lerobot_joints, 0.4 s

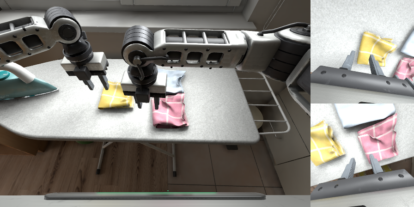R joints 74 10 -89 100 -105 94 -84, 358 22 942, -1 -5 -100, -12 -99 5, 42. L joints 70 48 -79 104 78 -86 54, 434 192 942, 0 -6 -100, -3 -100 6, 43. Torso joints 475. Base. Head 0 57. Camera 110 0 1334, 54 0 -84, 0 -100 0
{"right_j1.pos": 74.4, "right_j2.pos": 10.3, "right_j3.pos": -88.5, "right_j4.pos": 99.7, "right_j5.pos": -105.1, "right_j6.pos": 94.1, "right_j7.pos": -84.3, "right_grip.pos": 39, "left_j1.pos": 70.2, "left_j2.pos": 47.8, "left_j3.pos": -79.4, "left_j4.pos": 104.2, "left_j5.pos": 77.9, "left_j6.pos": -86.5, "left_j7.pos": 53.7, "left_grip.pos": 39, "t1.pos": 474.9, "forward.pos": 0.0, "left.pos": 0.0, "turn_left.pos": 0.0, "pan.pos": 0.0, "tilt.pos": 57.3}

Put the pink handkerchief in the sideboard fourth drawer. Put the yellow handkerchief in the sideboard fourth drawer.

{"right_j1.pos": 74.3, "right_j2.pos": 10.7, "right_j3.pos": -88.8, "right_j4.pos": 100.0, "right_j5.pos": -105.3, "right_j6.pos": 93.7, "right_j7.pos": -85.3, "right_grip.pos": 39, "left_j1.pos": 70.0, "left_j2.pos": 47.6, "left_j3.pos": -79.4, "left_j4.pos": 103.9, "left_j5.pos": 77.7, "left_j6.pos": -86.2, "left_j7.pos": 53.6, "left_grip.pos": 39, "t1.pos": 474.9, "forward.pos": -0.1, "left.pos": 0.0, "turn_left.pos": 0.0, "pan.pos": 0.0, "tilt.pos": 57.2}
